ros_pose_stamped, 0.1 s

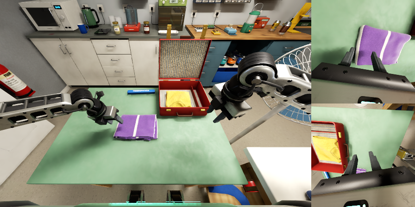R 352 -226 192, 10 0 -100, -96 -28 -9, 34. L 399 203 69, 18 -22 -96, -9 -97 21, 50. Base. Head 0 49. Camera 118 0 527, 66 0 -75, 0 -100 0
right_pose: {position: {x: 0.3515, y: -0.2265, z: 0.1924}, orientation: {x: -0.799, y: 0.600, z: -0.038, w: 0.030}}
right_gripper: {position: 0.0341}
left_pose: {position: {x: 0.3993, y: 0.2028, z: 0.0685}, orientation: {x: 0.989, y: -0.034, z: 0.094, w: 0.109}}
left_gripper: {position: 0.0503}
base: {forward: 0.0000, left: 0.0000, turn_left: 0.000}
head: {pan: -0.001, tilt: 0.849}

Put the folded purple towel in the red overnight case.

right_pose: {position: {x: 0.3516, y: -0.2265, z: 0.1923}, orientation: {x: -0.799, y: 0.600, z: -0.038, w: 0.030}}
left_pose: {position: {x: 0.3994, y: 0.2020, z: 0.0475}, orientation: {x: 0.988, y: -0.046, z: 0.093, w: 0.118}}
base: {forward: -0.0002, left: 0.0000, turn_left: 0.000}
